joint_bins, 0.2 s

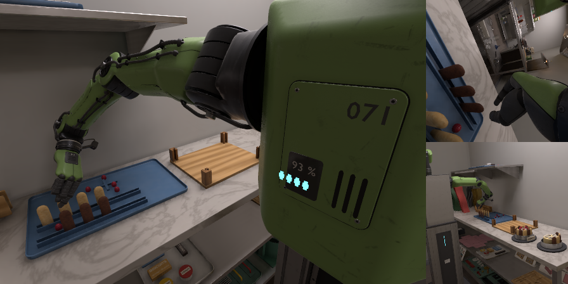R joints -56 91 48 81 -2, 296 -611 943, 57 3 -82, -6 100 0, 6, tips 15 32 124, 15 62 126, 6 43 74, -10 40 66. Torso joints 746. Base. Camera 298 57 1323, -60 -69 -39, -75 66 -3

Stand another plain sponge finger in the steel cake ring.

127 123 115 140 126 33 128 124 128 128 132 128 128 128 128 128 128 128 128 128 128 128
